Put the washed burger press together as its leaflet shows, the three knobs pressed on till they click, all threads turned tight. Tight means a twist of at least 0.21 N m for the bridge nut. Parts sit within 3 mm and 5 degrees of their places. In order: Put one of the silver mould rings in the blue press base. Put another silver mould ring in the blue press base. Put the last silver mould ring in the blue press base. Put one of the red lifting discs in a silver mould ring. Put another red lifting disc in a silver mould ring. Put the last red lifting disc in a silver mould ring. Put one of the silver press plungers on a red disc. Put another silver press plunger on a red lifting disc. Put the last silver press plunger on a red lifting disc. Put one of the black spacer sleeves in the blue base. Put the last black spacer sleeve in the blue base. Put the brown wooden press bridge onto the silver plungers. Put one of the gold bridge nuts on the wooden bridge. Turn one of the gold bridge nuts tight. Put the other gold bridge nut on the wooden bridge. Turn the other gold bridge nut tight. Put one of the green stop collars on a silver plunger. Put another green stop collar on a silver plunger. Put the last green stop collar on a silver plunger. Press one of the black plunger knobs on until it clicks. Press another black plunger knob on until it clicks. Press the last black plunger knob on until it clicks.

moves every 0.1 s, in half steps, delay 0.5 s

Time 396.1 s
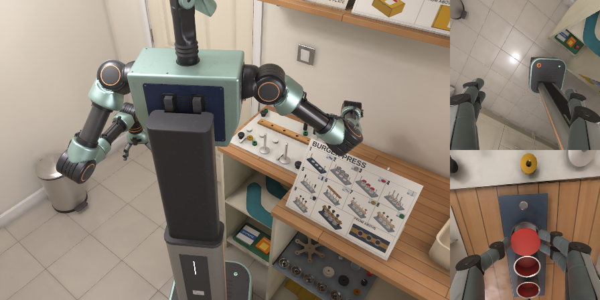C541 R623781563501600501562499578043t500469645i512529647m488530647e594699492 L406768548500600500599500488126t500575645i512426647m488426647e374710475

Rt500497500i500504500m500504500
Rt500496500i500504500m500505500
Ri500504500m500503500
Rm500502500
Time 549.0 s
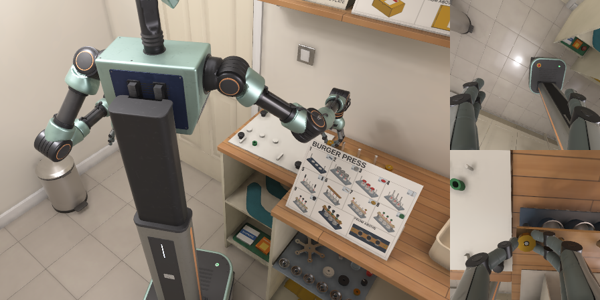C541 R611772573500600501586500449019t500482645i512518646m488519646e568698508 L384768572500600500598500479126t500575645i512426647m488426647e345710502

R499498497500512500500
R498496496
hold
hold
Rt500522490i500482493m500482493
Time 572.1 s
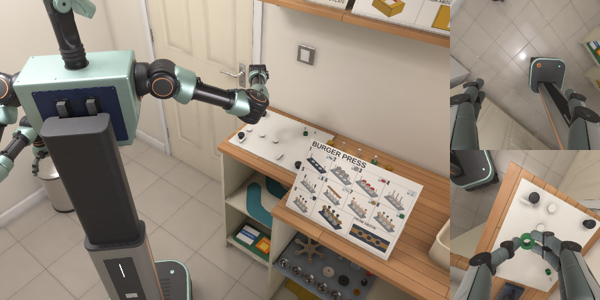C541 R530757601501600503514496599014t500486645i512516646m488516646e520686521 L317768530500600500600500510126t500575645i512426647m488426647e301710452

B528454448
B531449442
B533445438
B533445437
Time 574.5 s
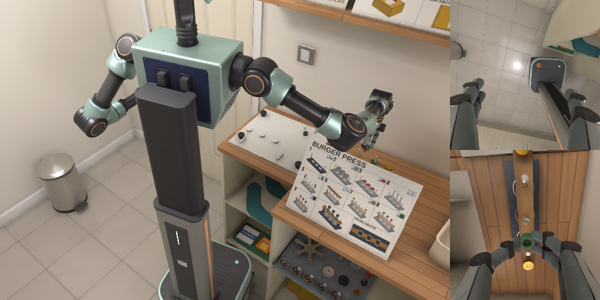C541 R642757547502600503562497578014t500486645i512516646m488516646e592686483 L422768595500600500591500458126t500575645i512426647m488426647e369710536

R481514517499500502500
R488510509
R494506500
R497506497
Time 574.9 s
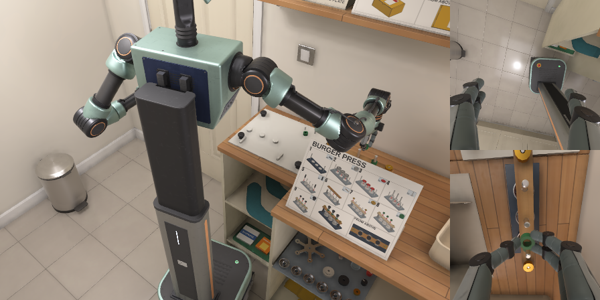C541 R640757548502600503562496578014t500486645i512516646m488516646e592687484 L422768595500600500591500458126t500575645i512426647m488426647e369710536

R499510497
R498512499
R497512501
hold
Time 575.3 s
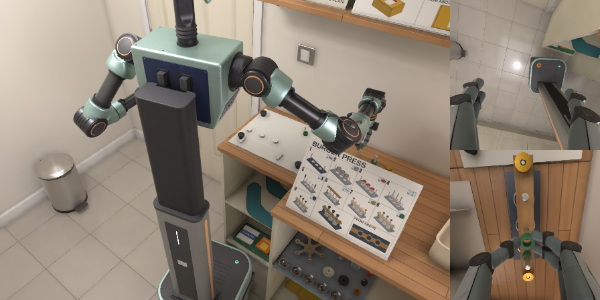C541 R637759552501600502562498579014t500486645i512516646m488516646e590692487 L422768595500600500591500458126t500575645i512426647m488426647e369710536

R498500499
hold
hold
R496518499
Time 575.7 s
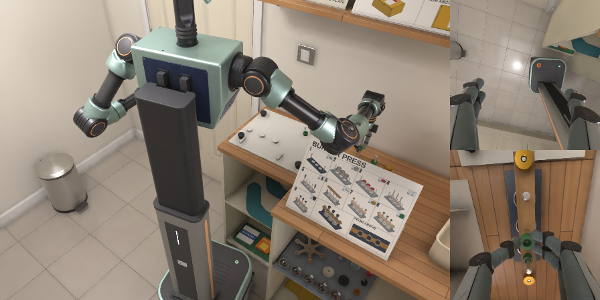C541 R636762552501600502562498579014t500486645i512516646m488516646e589693487 L422768595500600500591500458126t500575645i512426647m488426647e369710536

R496536499
R496540499
R496534499t500506498i500496499m500495499
R496520499t500502500i500499500m500498500
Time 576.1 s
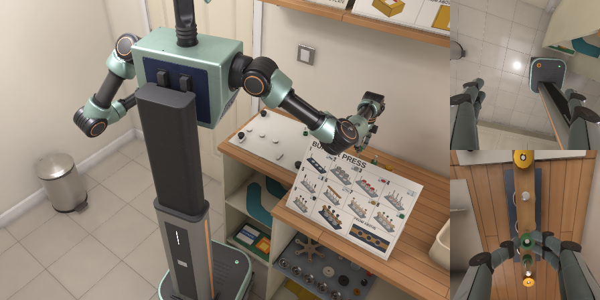C541 R637763552501600502562498579013t500486645i512516646m488516646e588694488 L422768595500600500591500458126t500575645i512426647m488426647e369710536

Rt500499500i500501500m500501500
R498496499t500498500i500502500m500502500
Rt500497500i500503500m500503500
Rt500496500i500504500m500504500
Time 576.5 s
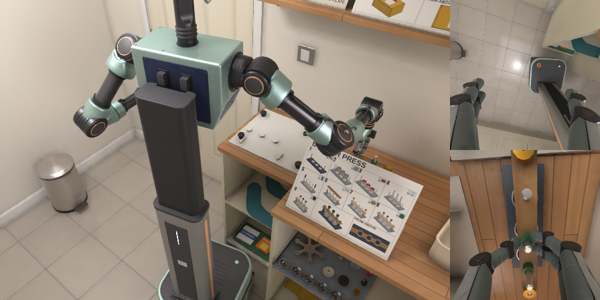C541 R637770552501600502562498579013t500486645i512516646m488516646e586698490 L422768595500600500591500458126t500575645i512426647m488426647e369710536

Rt500493500i500505500m500505500
R498494499i500503500m500503500
R496468499i500501500m500501500
R496440501t500497500i500502500m500501500
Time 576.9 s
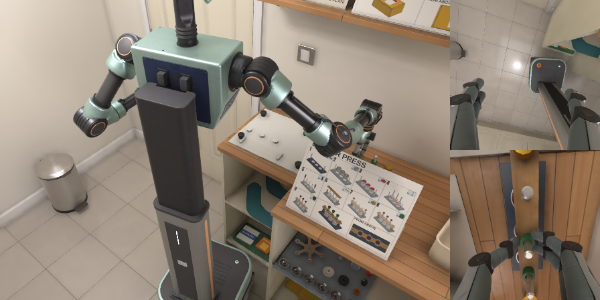C541 R637772552501600502562498579017t500484646i512518646m488518647e585700491 L422768595500600500591500458126t500575645i512426647m488426647e369710536

R481430517500504500500t500496500i500503500m500503500
R458438538500510500500
R439464561500518500500i500502500
R428496576499522502500
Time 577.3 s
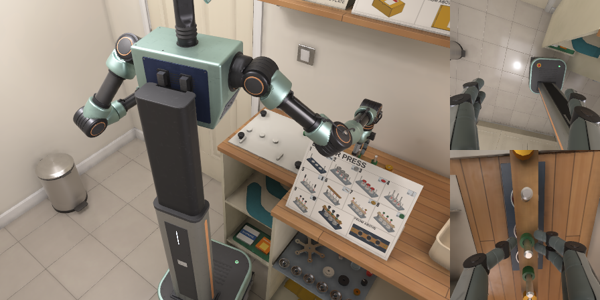C541 R636771552501600502562498579027t500478646i512522646m488523647e585699491 L422768595500600500591500458126t500575645i512426647m488426647e369710536

R423512582499526502500
R424516581499528502500
R422518578500530500500
R425518577500530500500
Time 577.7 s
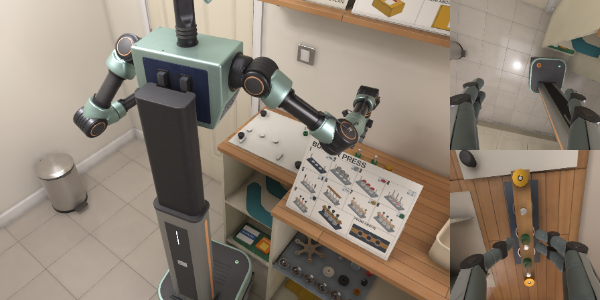C541 R632759556501600502564497576034t500474646i512524647m488525647e588695488 L422768595500600500591500458126t500575645i512426647m488426647e369710536

R426520579499530502500
R430522581499530502500
R438528588500530500500
R452534591498530499500
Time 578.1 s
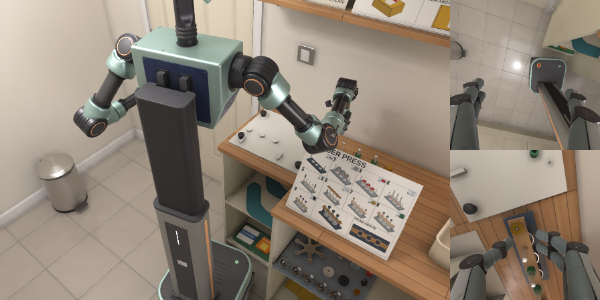C541 R616760574500600502578499562035t500473646i512525647m488526647e578709503 L422768595500600500591500458126t500575645i512426647m488426647e369710536

R464544591498528499500
R477554585501524498500
R486564561503518499500
R493568536503514499500
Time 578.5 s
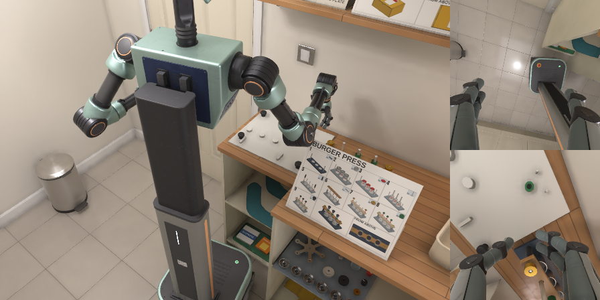C541 R599766594499600501592500540035t500473646i512525647m488526647e564718522 L422768595500600500591500458126t500575645i512426647m488426647e369710536

R498544512
R500514500
hold
R501498496500500500500
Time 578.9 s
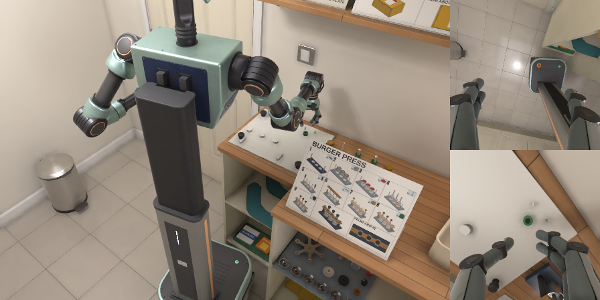C541 R593775612500600499597500522035t500473646i512525647m488526647e554715543 L422768595500600500591500458126t500575645i512426647m488426647e369710536

hold
hold
hold
hold
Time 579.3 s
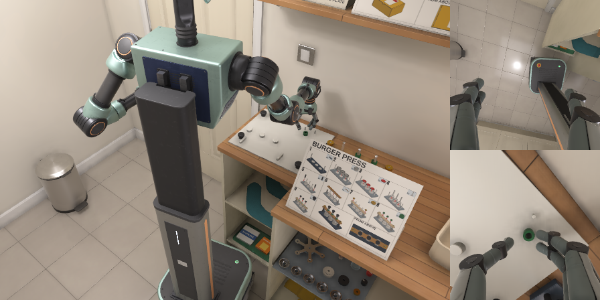C541 R592785617500600500599500516035t500473646i512525647m488526647e553712549 L422768595500600500591500458126t500575645i512426647m488426647e369710536

hold
R499498496
hold
hold
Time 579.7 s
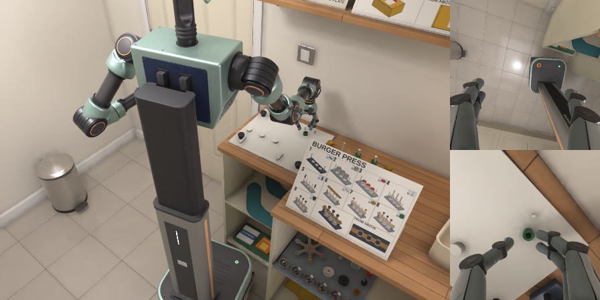C541 R592785617500600500599500516035t500473646i512525647m488526647e554712549 L422768595500600500591500458126t500575645i512426647m488426647e369710536

R501498498
hold
R503506499
R505522498
R508532496t500506500i500495500m500495500
R505534498
R501526498t500506500i500495500m500495500
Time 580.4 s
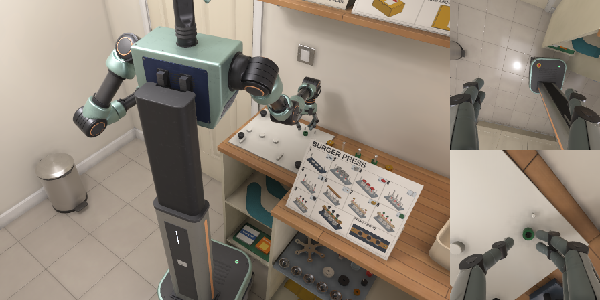C541 R592785617500600500599500516035t500473646i512525647m488526647e554712549 L422768595500600500591500458126t500575645i512426647m488426647e369710536

Rt500506500i500495500m500495500
Rt500506500i500495500m500495500
Rt500506500i500495500m500495500
Rt500506500i500495500m500495500
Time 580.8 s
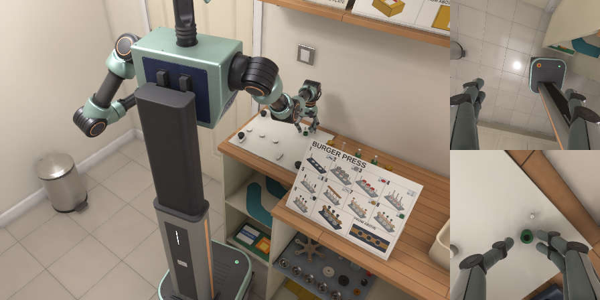C541 R593789617500600500599500516034t500474646i512525647m488525647e555711550 L422768595500600500591500458126t500575645i512426647m488426647e369710536

R501500498t500502500i500499500m500499500
Rt500505498i500498499m500497499
Rt500508496i500495498m500494497
Rt500510495i500493497m500492497
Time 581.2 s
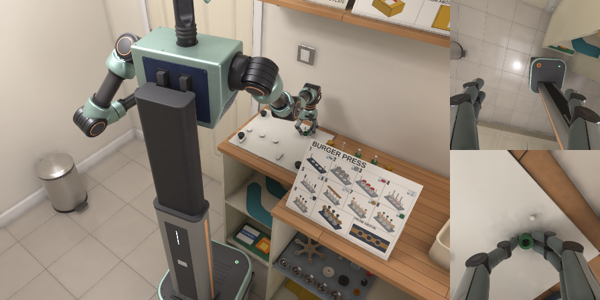C541 R593793617500600500599500516020t500482646i512518647m488519647e555710552 L422768595500600500591500458126t500575645i512426647m488426647e369710536

hold
hold
R499468497500498500500t500509497
R499436496500492500500
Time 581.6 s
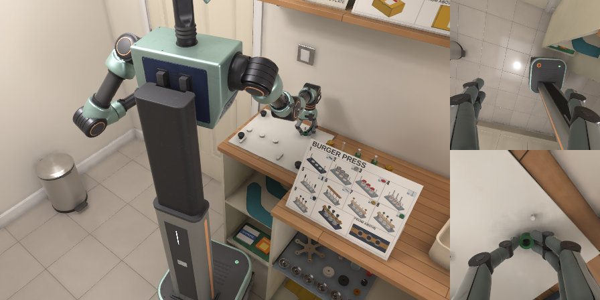C541 R593793617500600500599500516017t500483646i512517647m488517647e555709552 L422768595500600500591500458126t500575645i512426647m488426647e369710536

R501414485502486501500
R500404472502480501500
R502410448501474498500
R509432424500472500500
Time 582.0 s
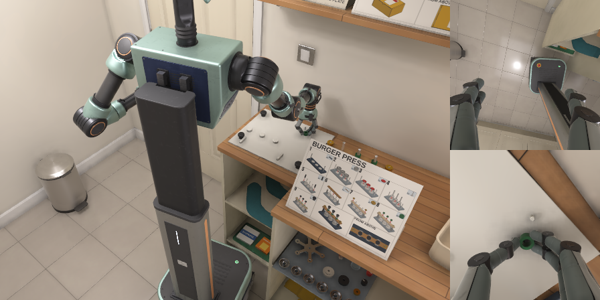C541 R593792617500600500599500517015t500484645i512516646m488517647e555709552 L422768595500600500591500458126t500575645i512426647m488426647e369710536

R522452410500470500500
R538466403500468500500
R552476404498466499500
R563480410500466500500
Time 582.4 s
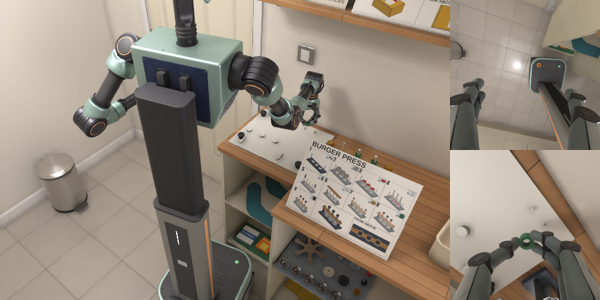C541 R593773613501600502596499529015t500485645i512516646m488517647e554715544 L422768595500600500591500458126t500575645i512426647m488426647e369710536

R568482414500468500500
R569482417501470498500
R569482417501472498500
R566482418500476500500
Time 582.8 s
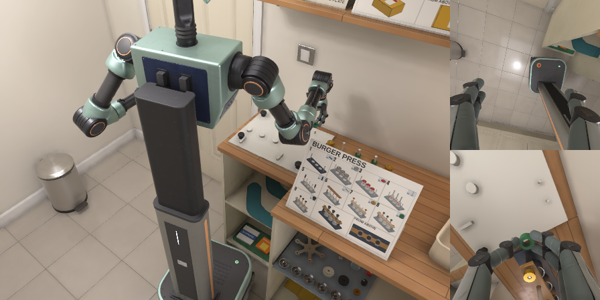C541 R599764594501600502587498550015t500485645i512516646m488517647e561719525 L422768595500600500591500458126t500575645i512426647m488426647e369710536

R562484425500480500500
R549488441500486500500
R527492467
hold
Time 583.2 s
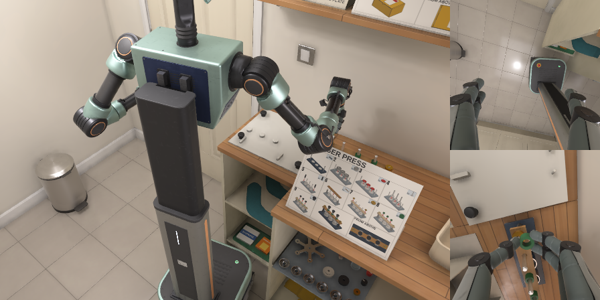C541 R614760575502600503572497569015t500485645i512516646m488517647e575712505 L422768595500600500591500458126t500575645i512426647m488426647e369710536

R498498499501500498500
hold
hold
hold
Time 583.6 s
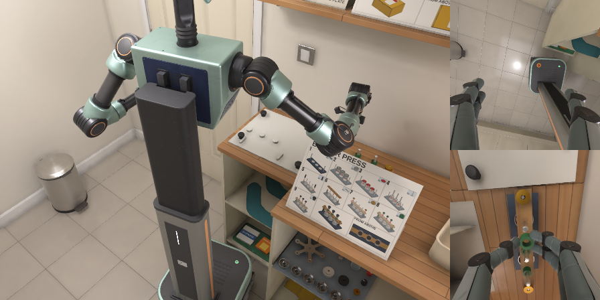C541 R626757560502600503562497578015t500485645i512516646m488517647e586698490 L422768595500600500591500458126t500575645i512426647m488426647e369710536

hold
hold
R496498499
hold
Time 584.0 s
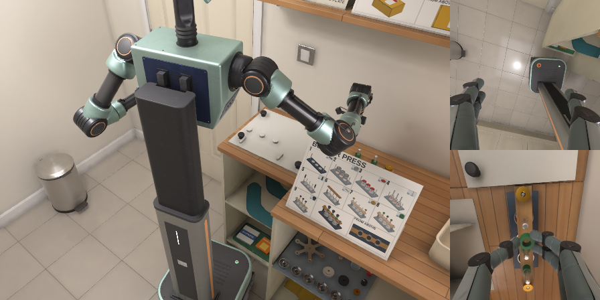C541 R627757560502600503562496578015t500485645i512516646m488517647e587697489 L422768595500600500591500458126t500575645i512426647m488426647e369710536

hold
hold
R485504512498500499500
R473510522496500501500
R477510517
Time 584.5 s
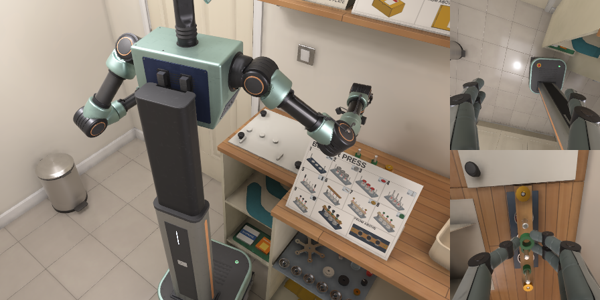C541 R627757560502600503562496578015t500485645i512516646m488517647e587697489 L422768595500600500591500458126t500575645i512426647m488426647e369710536

R492506505
R496508499
R499510496
R499512496
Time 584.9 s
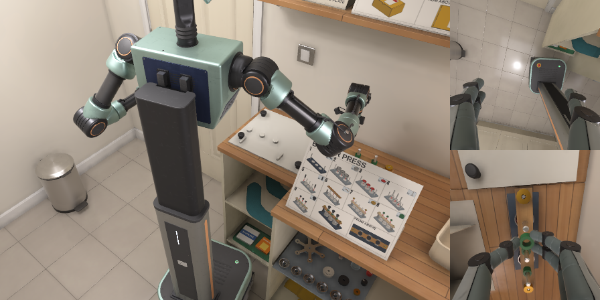C541 R625758562502600502562497578015t500485645i512516646m488517647e586698490 L422768595500600500591500458126t500575645i512426647m488426647e369710536

R499512497
R498506499
hold
hold
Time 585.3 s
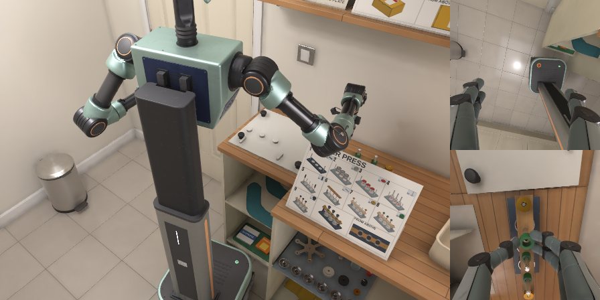C541 R623761563502600501562498578015t500485645i512516646m488517647e584702493 L422768595500600500591500458126t500575645i512426647m488426647e369710536

hold
R498518499
R498536499
R496540499
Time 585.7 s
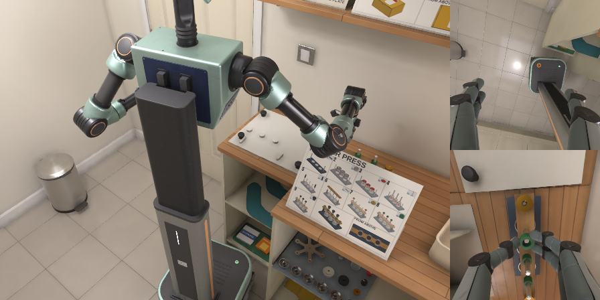C541 R623763563502600501562498578015t500485645i512516646m488517647e583703493 L422768595500600500591500458126t500575645i512426647m488426647e369710536

R498532499t500506498i500496499m500494498
R499518497t500502499i500499499m500498499
Rt500499500i500501500m500501500
Rt500498500i500502500m500502500
Rt500497500i500503500m500503500
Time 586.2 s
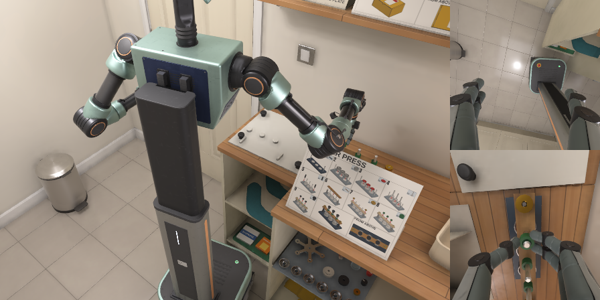C541 R623766563502600501562498578015t500485645i512516646m488517647e581705494 L422768595500600500591500458126t500575645i512426647m488426647e369710536

Rt500496500i500504500m500504500
Rt500495500i500505500m500504500
R498496499i500503500m500502500
R498478499
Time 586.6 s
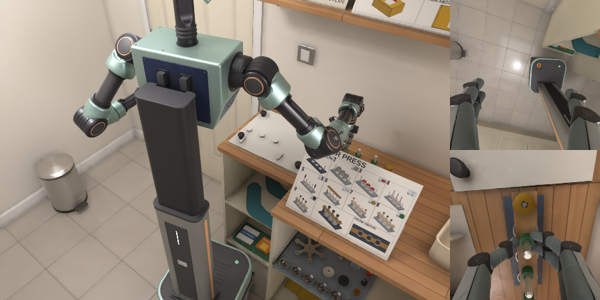C541 R623772563502600501562498578017t500483646i512516646m488518647e579707496 L422768595500600500591500458126t500575645i512426647m488426647e369710536

R498454499t500497500i500502501m500502500
R498440499499500502500t500491500i500509501m500509500
R499440497497500503500i500509500
R499456497497500503500
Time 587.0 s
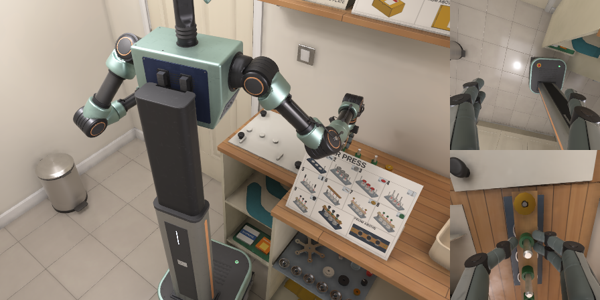C541 R623772563502600501562498578025t500479646i512520646m488521647e579707495 L422768595500600500591500458126t500575645i512426647m488426647e369710536

hold
Ri500501500
hold
hold
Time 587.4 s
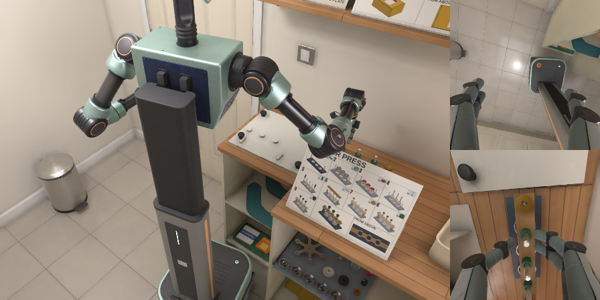C541 R623764563501600501562498578032t500475646i512524647m488524647e582704494 L422768595500600500591500458126t500575645i512426647m488426647e369710536

B500503506
B500508518
R496496500 B501514532
B501521545
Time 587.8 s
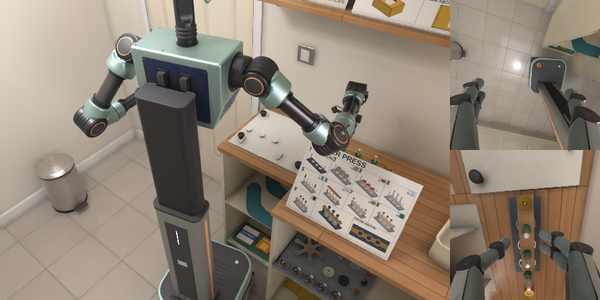C541 R623759563500600500562500579045t500468646i512531646m488531647e584702494 L422768595500600500591500458126t500575645i512426647m488426647e369710536

B501526556
B500530564
B500532569
B500533571
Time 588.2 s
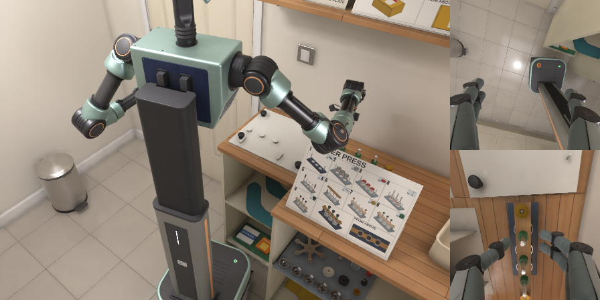C541 R620759569500600500559500581045t500468646i512531647m488531647e583702497 L418767594500600500592500461126t500575645i512426647m488426647e367710534

B500533572
B500530567
B500527561
B501523551
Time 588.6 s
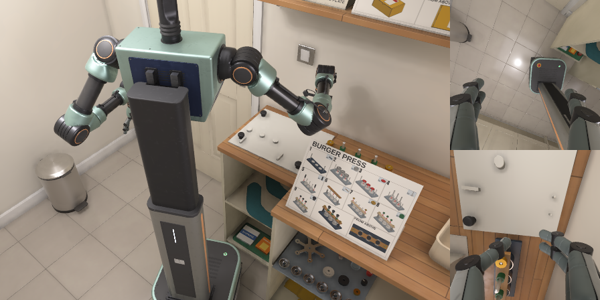C541 R596759602500600500544500590045t500468646i512531647m488531647e575702522 L393768590500600500598500478126t500575645i512426647m488426647e355710523

B501517538
B500510523
B500504510
hold
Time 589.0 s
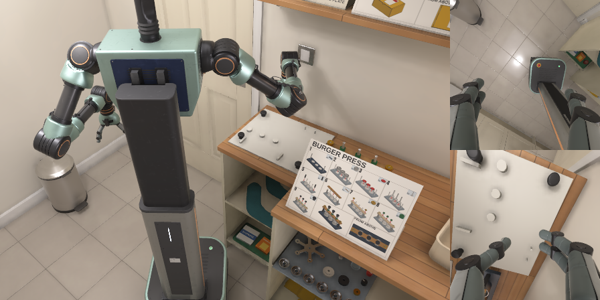C541 R563758633500600500524500597045t500468646i512531647m488531647e559702551 L367768579500600500600500499126t500575645i512426647m488426647e344710505

hold
hold
hold
hold
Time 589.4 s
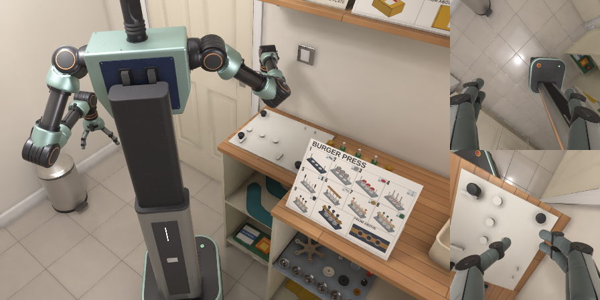C541 R544758645501600500514500599045t500468646i512531647m488531647e546702565 L354768572500600500600500509126t500575645i512426647m488426647e339710494

hold
hold
hold
hold
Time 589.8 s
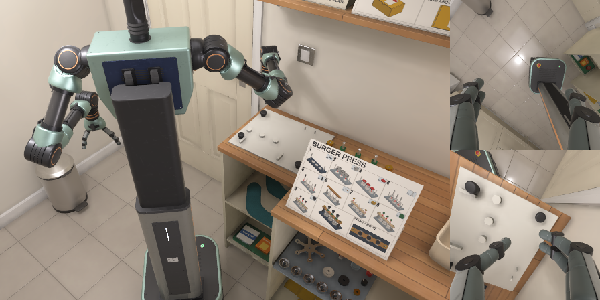C541 R546759645500600500514500599045t500468646i512531647m488531647e546702566 L356767572500600500600500509126t500575645i512426647m488426647e339710494

R499524511
R496550524
R494572536
R495582544
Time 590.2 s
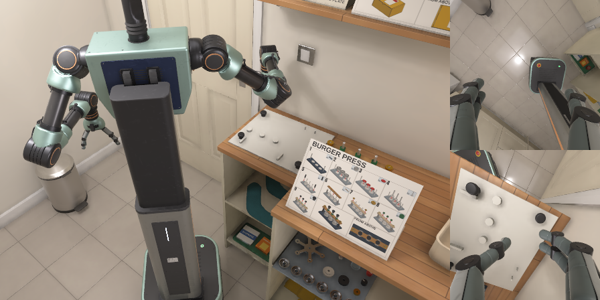C541 R545759645500600500514500599045t500468646i512531647m488531647e546702566 L355768572500600500600500509126t500575645i512426647m488426647e339710494

R495578541
R496564532
R497536518
R500510503
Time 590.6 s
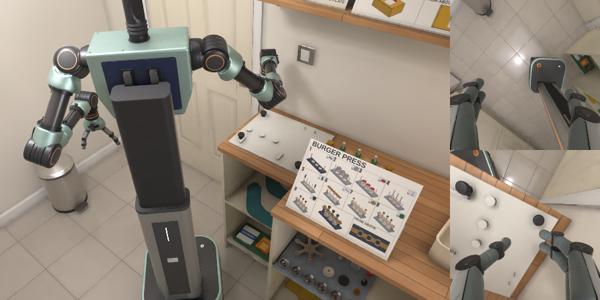C541 R545766649500600500514500599045t500468646i512531647m488531647e542706569 L355768572500600500600500509126t500575645i512426647m488426647e339710494

hold
hold
R499498498
hold
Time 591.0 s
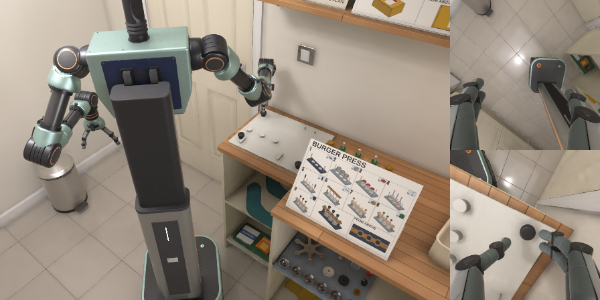C541 R544782657499600499514501599045t500468646i512531647m488531647e529711580 L355768572500600500600500509126t500575645i512426647m488426647e339710494

R498498501
R498498501
hold
hold
